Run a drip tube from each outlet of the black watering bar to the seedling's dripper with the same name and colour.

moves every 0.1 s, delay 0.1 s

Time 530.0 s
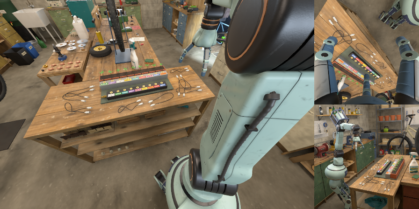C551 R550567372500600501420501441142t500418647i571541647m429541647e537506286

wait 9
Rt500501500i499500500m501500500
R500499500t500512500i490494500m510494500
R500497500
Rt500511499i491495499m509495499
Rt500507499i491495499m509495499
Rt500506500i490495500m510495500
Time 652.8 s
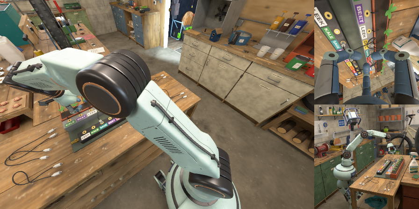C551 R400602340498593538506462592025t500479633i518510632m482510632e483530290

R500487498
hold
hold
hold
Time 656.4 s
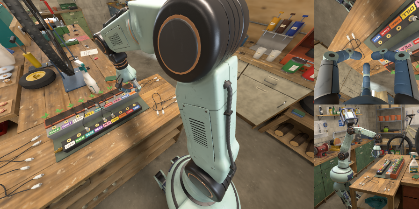C551 R472598358518598501421514560025t500479633i518510632m482510632e516513295

R545509513486480502500
R542513513486479503500
R539517512485478505500
R535521510485478507500
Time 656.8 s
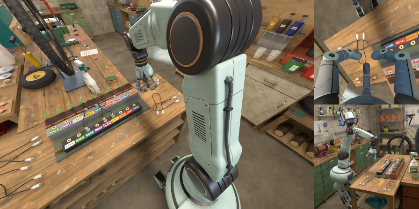C551 R493603364515597484405519525025t500479633i518510632m482510632e521514301

R532525510485477509500
R528528509486477511500
R524531508486477513500
R520534506486477515500
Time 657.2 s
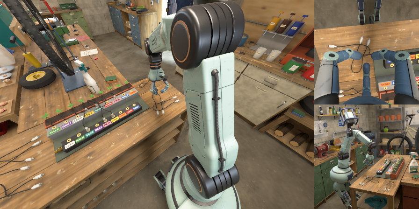C551 R504614366509595469401507493025t500479633i518510632m482510632e523518309

R516536506487478515500
R513539505489481514500
R509539503490485513500
R506537502492490509500
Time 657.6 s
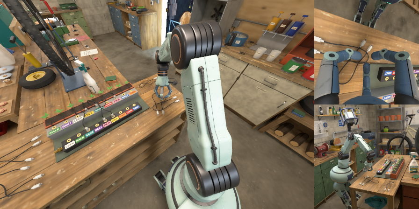C551 R511632368500587451410479463025t500479633i518510632m482510632e524530327

R503532501494494505500
R502524501496497502500
R501515500
R500506500
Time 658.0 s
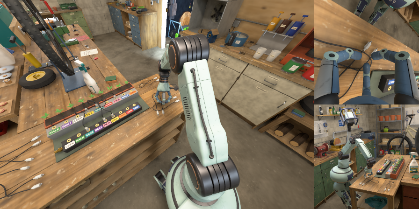C551 R512642368499583445413472459025t500479633i518510632m482510632e524537333

hold
hold
hold
R500502495
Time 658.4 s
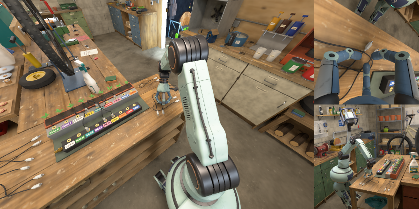C551 R512643368499584445413473459025t500479633i518510632m482510632e524538334

R500505489499500500500
R501509481498500500500
R501513478497500500500
R500518484497501500500
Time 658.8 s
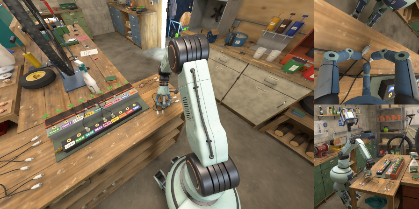C551 R512646362499583444413472460025t500479633i518510632m482510632e524537333

R500520494497501500500
R500517500
R500511501t500506500i496498500m504498500
R500506500
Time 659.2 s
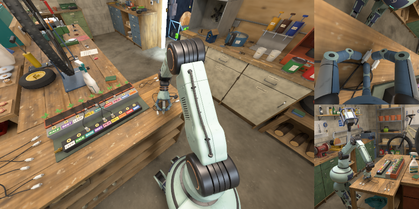C551 R512653360499581441412471462024t500480632i517510632m483510632e523541336

R500504500i496498500
R500504500t500504500i496498500m503497500
R499505499t500503500i496498500m503497500
R499505499t500504500i496497500
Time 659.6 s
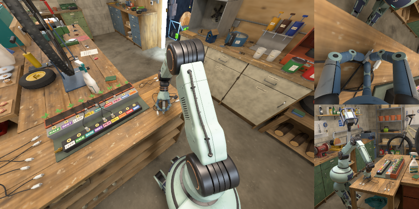C551 R512654360499581441412471462012t500487632i513508632m488509632e523541336

Rt500499501i500499500m499499501
R500502499t500503499i495497497m503496498
R499499499t500503498m504496497
R500490499i495497497
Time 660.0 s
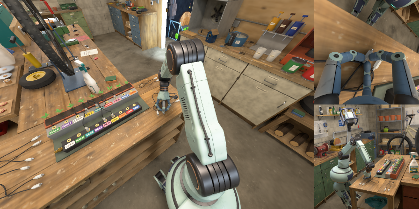C551 R512654360499581441412471462011t500487632i511507632m488508632e523541336

R500480499t500503498i496498498m504496497
R500472499t500504498i496498498m504496497
R500469500t500504498i496498498m504497498
R500474500i496498498m505497497
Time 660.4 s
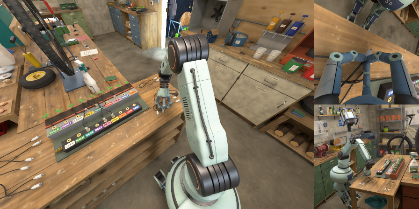C551 R512644360499581441412471461004t500489631i507504629m491506630e523537333

R500483500t500505497i496498498m506496496
R500491500t500505497i496498498m507495496
Rt500506497i496497497m508495495
Rt500507496i495497497m509494494
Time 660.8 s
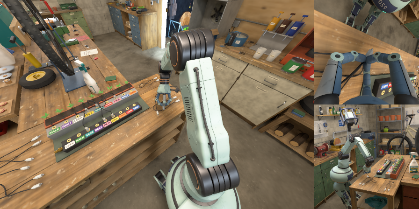C551 R512638360499581441412471461002t500490631i505503629m491506631e524533330

Ri494496496
Rt500507495m509493493
hold
R500498501
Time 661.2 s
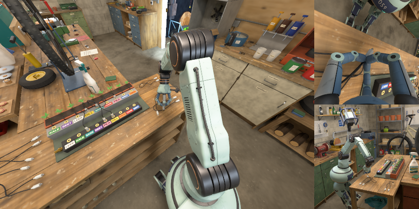C551 R512638360499581441412471462001t500490632i505503629m491506632e524533330

R499491502501500500500
R498481504503501500500
R497468507506505500500
R497458509508509500500
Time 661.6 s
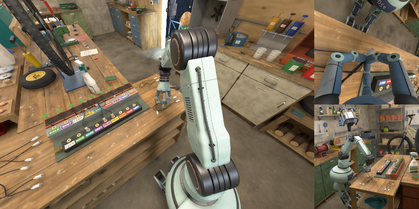C551 R512632361498583444412472462001t500490632i505503629m491506632e525531328

R497453509508513499500
R496451510508516499500
R496451509507517499500
R496450509507517500500
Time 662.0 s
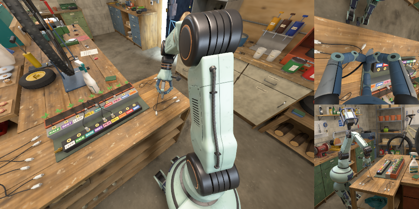C551 R510612366489589456405477478001t500490632i505503629m491506632e528521317

R497451508507516501500t500508495m510493492
R497452507506516501500i493496495
R497451508506516501500t500509494i492495494m512492491
R497452507506516502500t500511493i490494492m513491489
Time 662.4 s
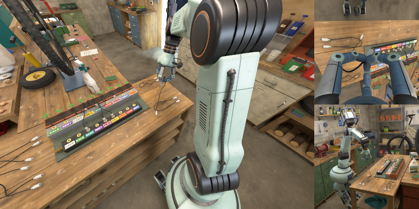C551 R508590370478593470403477500001t500490632i505503629m491506632e531514306

R497452506506515502500t500511492m514491488
R497450506506515503500i489493491
R497451507506515503500t500511492
R497452507506515503500
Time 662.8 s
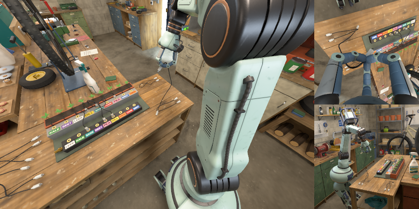C551 R506569373470594485406473520001t500491632i505503630m491506632e533510297

R497452507506514504500
R497451506506513505500
R497453506506513505500
R498456506506511504500
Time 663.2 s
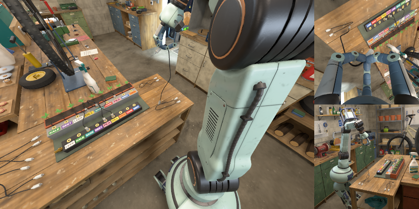C551 R505547377462593500414465536001t500491632i505503630m491506632e534508292

R498463505506507503500
R498472504505504502500
R498482502504502502500
R499490501503500501500
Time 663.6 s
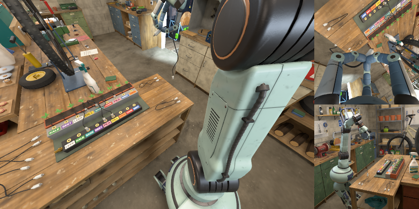C551 R504533379459591512419458541001t500491632i505503630m491506632e535508291

R500496501
Ri490494492m514491488
Rt500508495i493495495m511493492
hold
